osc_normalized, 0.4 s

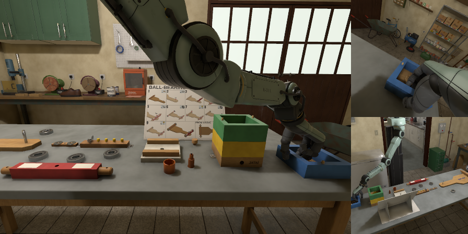R 382 -685 45, 18 -1 -98, -8 -100 0, 30, tips 16 32 148, 27 81 150, 5 81 149, -13 48 79. Camera -97 -208 325, 96 -9 -26, -9 -100 1

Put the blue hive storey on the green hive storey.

[-0.001, 0.004, -0.033, 0.000, 0.000, 0.000, 0.48, 0.000, 0.000, 0.000, 0.000, 0.000, 0.000, 0.000, 0.000, 0.000, 0.000, 0.000, 0.000]
